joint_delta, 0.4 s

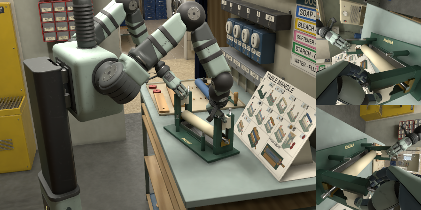R joints 131 2 -27 119 -62 6 -115, 480 -192 1020, 57 -3 -82, -2 100 -4, 30, tips 13 20 105, 18 58 105, 3 67 104, -10 68 102. L joints 133 -3 -12 117 -51 9 -107, 492 106 1019, 56 -2 -83, 8 100 3, 30, tips 12 -20 105, 18 -57 106, 3 -67 106, -11 -68 102. Torso joints 816. Base. Camera -352 -1198 1605, 45 81 -38, 87 -50 -3

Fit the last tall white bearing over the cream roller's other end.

R452566520565436639254485t500510498i500492497m500500500r500500500 L448543508568437665271485t500490498i500509498m500501500r500500500 B500500500
